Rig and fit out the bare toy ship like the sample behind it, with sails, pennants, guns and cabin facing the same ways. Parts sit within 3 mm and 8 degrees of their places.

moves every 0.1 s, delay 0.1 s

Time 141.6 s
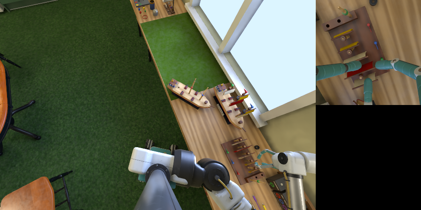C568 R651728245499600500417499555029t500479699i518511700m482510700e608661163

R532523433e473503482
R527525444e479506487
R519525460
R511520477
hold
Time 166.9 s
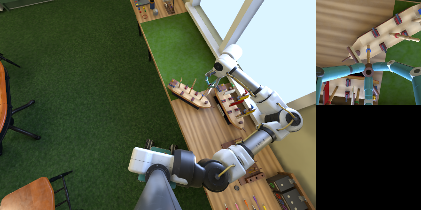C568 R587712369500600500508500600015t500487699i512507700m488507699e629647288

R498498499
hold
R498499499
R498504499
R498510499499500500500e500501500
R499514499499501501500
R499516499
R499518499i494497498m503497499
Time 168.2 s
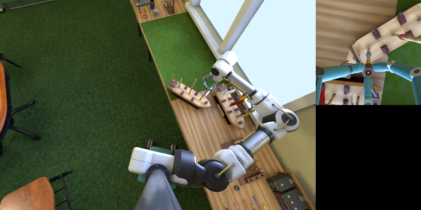C568 R587726369499600499509501600015t500487699i511507699m487507699e629651288

R499539499500500500500
R499539499i496497499m505498499
R499537499e498514502
R499533499
R499525499
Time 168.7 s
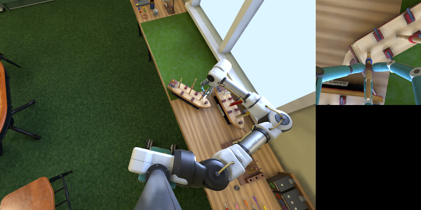C568 R587742369499600498509502600015t500487699i512507700m487507699e629658289

R498517499t500503499m504498498
Rt500502499i497497498
Rt500501500i498497499m503499499
Rt500502499i497497498
Rt500504499i495497498m504498499
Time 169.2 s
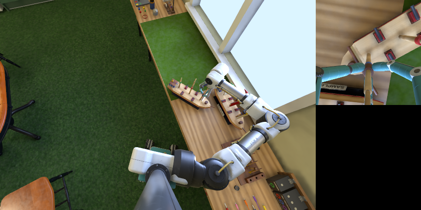C568 R587748369499600499509502600015t500486700i512506699m488507699e628661289

hold
Ri495498499m505497498
Rt500501499i498499499m502498499
Rt500499500i500499500m500500501
R499499499i501500500m499501500
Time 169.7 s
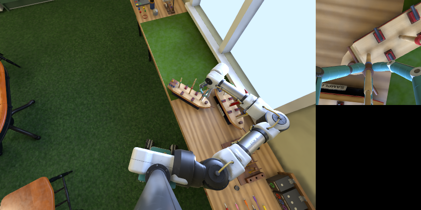C568 R587748369499600499509501600015t500487699i512507699m487507699e628661289

Rt500498500i502501500m498501500
Rt500498500i502501500m498501499
Rt500497500i503502500m497502500
Rt500494500i505503500m496503500
hold
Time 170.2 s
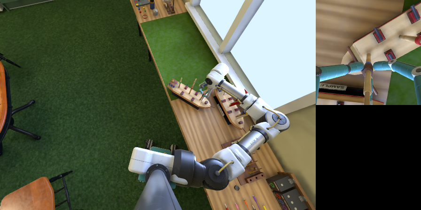C568 R587748369499600499509501600022t500483699i515508699m484509699e629661289

Rt500496500i503502500
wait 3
R499493499
R499484499
R499467499
R498448499
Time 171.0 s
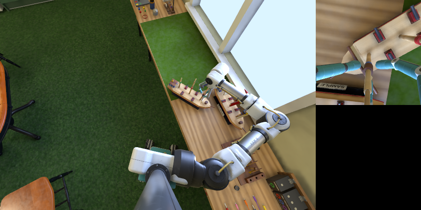C568 R587746369499600499509502600031t500478699i519511699m481511699e629660289

R498433499e502473499
R498426499e502470499
R501434491500501500500
R507449477500503500500
R515471459499506500500
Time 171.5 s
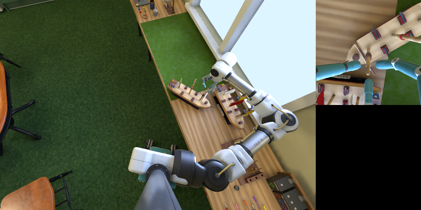C568 R587726369499600499509501600031t500478699i519511699m482511699e630651288

R523491442499509500500
R527507430499511499500
R529517425500512499500
R530522424500512499500
R531526425500512500500
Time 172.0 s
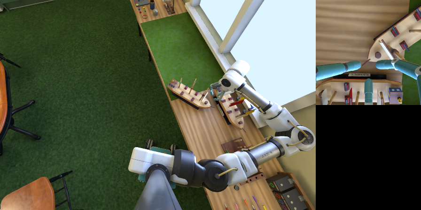C568 R596719348499600499521501598031t500478699i519511699m482511699e639651267

R533527427499512500500
R536528429499512500500
R540528431499512499500
R544528433500512499500
R547528435500512499500e490499419
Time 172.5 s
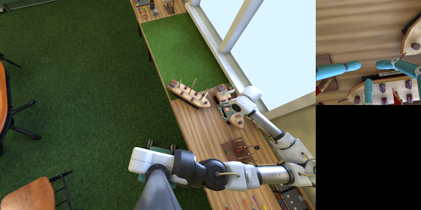C568 R610730320499600499537501593031t500478699i519511699m482511699e644654235

R551527438500512500500
R554527441500512499500e483498432
R557527444500512499500e481497440
R558529446500512499500e481497448
R558531447500512499500e482496457
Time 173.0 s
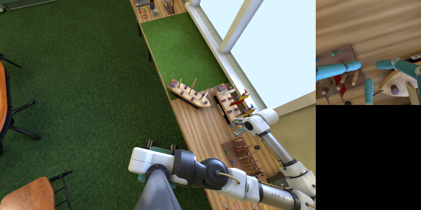C568 R631741296500600500552500586031t500478699i519511699m482511699e639651206

R557535450500511499500e485496467
R553540454500510499500e489497477
R542541463500508499500
R528537474500506499500
R515527486
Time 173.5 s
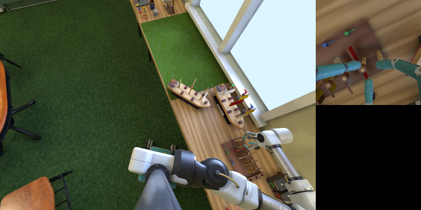C568 R653756277500600500564500577031t500478699i519511699m481511699e633651193

R506515494
R501506498
hold
hold
hold
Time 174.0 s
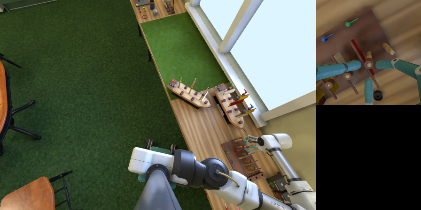C568 R657763273500600500566500575031t500478699i519511699m481511699e633650193

hold
hold
R498499501
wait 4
R499506500
R500514500
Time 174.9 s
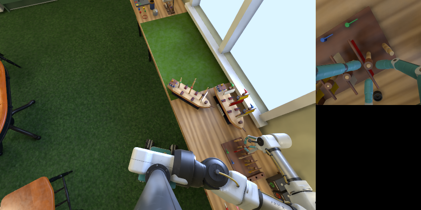C568 R657764274500600500566500575031t500478699i519511699m481511699e633650194

R500520500500500501500
R500521500
R499515500
hold
hold
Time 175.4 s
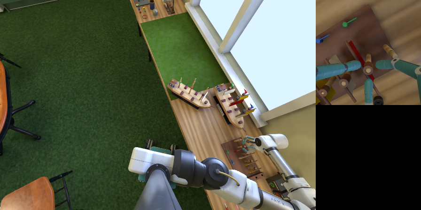C568 R657770274499600500566501575031t500478699i519511699m481511699e635651197

hold
hold
Rt500505500i496498500m503498500
hold
Rt500505500i496498500m503498500
Rt500505500i496498500m503498500
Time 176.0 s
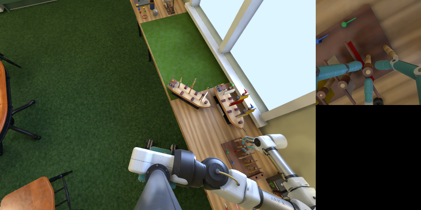C568 R657771274499600500566500575025t500482699i516509699m484510699e635651198

Rm503498500
Rt500502500m503498500
Rt500502499i497498499
Rt500505498i494496497m505497498
hold
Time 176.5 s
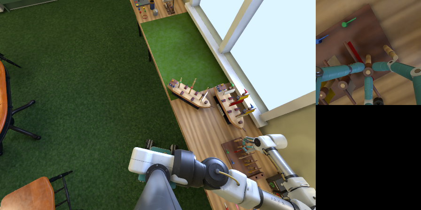C568 R657771274499600500566500575016t500486699i512507699m487508699e635651197

Rt500506498i494497498m506496498
hold
hold
R499490499t500505499
R499478500
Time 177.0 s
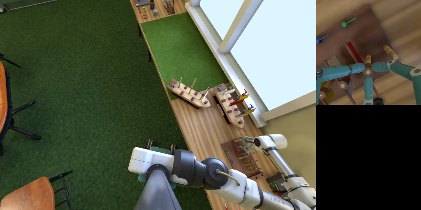C568 R657771274499600500566500575014t500487699i511507699m488507699e635651198

R498458500e492499484
R496440502e489500479
R492427505500499500500e489499480
R486421509500498500500t500503499i497498499m504497498
R478421516499497500500i496498499
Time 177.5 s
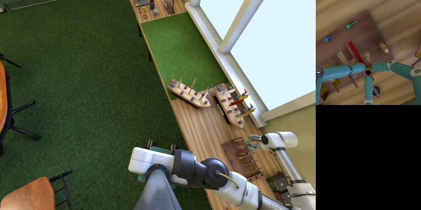C568 R656752275500600500566500575014t500487699i511507699m488508699e632650191

R471425522499496500500t500504499i495497499m505496498e502502503
R462432530499494500500t500505498e508505514
R455439535499493500500
R448449541499492500500m506496498
R443458545499491500500t500504499
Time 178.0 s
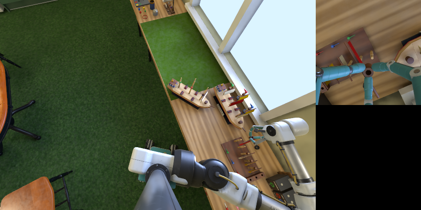C568 R643724285500600500561500580014t500487699i511507699m487507699e632651193

R440466548500490500500
R438472550500490500500t500503500i496497499m504497499
R438476552500490500500
R438478555499490500500
R440478557499490500500i497498498
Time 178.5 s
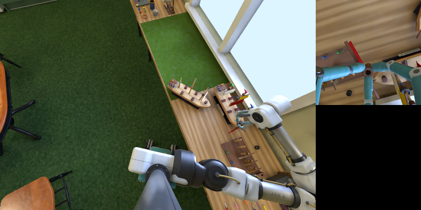C568 R620712305501600500549500587015t500487700i511506700m487507699e641651214

R442478559500490500500e505496583
R445478560500490500500e499493583
R447478562500490500500e493490583
R449478563500489500500
R451477565500489500500
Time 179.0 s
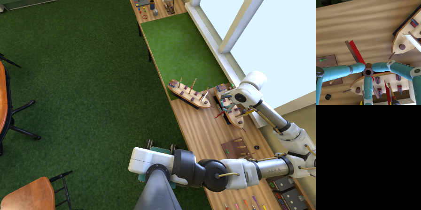C568 R598704328501600499537501593015t500487700i511507699m487507699e643649249

R454477567500490500500
R456478568500490500500
R458480570501490500500e465489571
R458483571501490500500e461480565
R459488571501490499500e456478562
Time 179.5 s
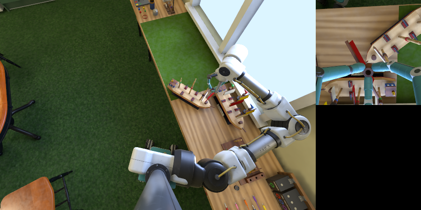C568 R581696355501600498523502597015t500487700i511507699m487507699e633645282

R460496570501490499500m506497498e453485559
R464511564501491499500t500504498i496498499e456498551
R470526554501492500500t500505498i495497499m507497497e463509541
R479533536
R488531519501497500500m506496498
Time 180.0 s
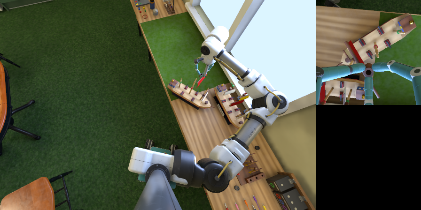C569 R568697379502600497511502599014t500487699i511507699m488508699e615640305

R495521506m506495498
Rt500503500i496498499m504496499
Rt500503499
Rm505497498
Rm504497498
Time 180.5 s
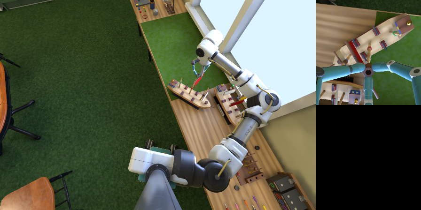C569 R566706384502600498509502600015t500487699i511507699m487508699e612644308

hold
hold
hold
R498498498
hold
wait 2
